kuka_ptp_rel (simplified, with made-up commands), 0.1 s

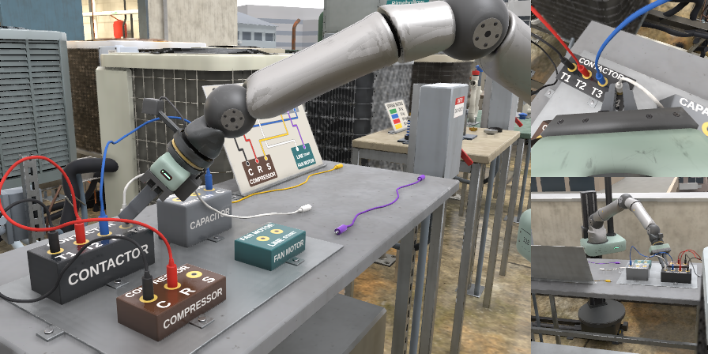R joints -24 56 -22 63 7 20 18, 849 138 87, 70 -5 -71, -8 -100 0, 11. Torso joints 497. Base. Camera 641 851 328, 0 -97 -25, -100 0 1

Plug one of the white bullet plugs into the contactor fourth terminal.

PTP_REL {A1 0.06, A2 0.17, A3 0.02, A4 -0.26, A5 0.02, A6 0.12, A7 0.00}
GRIP(23.4)
